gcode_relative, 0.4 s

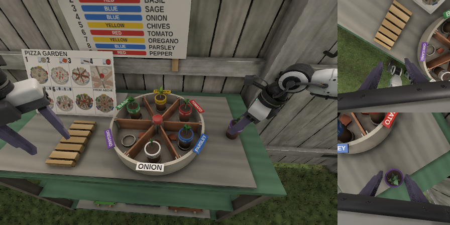R 476 -312 83, 19 17 -97, 67 -75 0, 69. L 383 300 199, 0 0 -100, 52 -85 0, 69. Base. Head -5 46. Camera 150 -7 525, 69 -6 -72, -9 -100 0

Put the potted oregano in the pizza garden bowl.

T1 G91 G1 X0.0 Y0.0 Z0.0 A0.0 B0.0 C-0.1 S42.6
